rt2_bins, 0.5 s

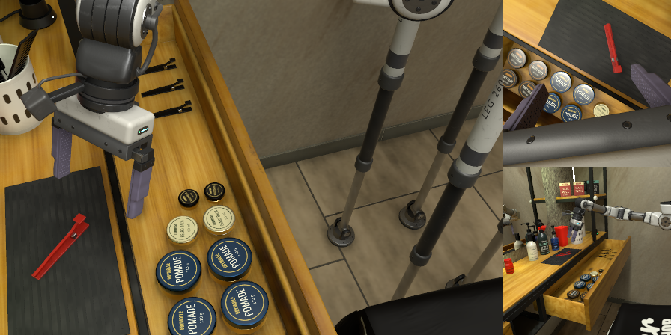R 811 214 313, 31 25 -92, 66 -75 1, 110. Camera 756 648 827, -21 -61 -77, -95 31 2

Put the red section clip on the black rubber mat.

1 128 128 128 128 128 128 0
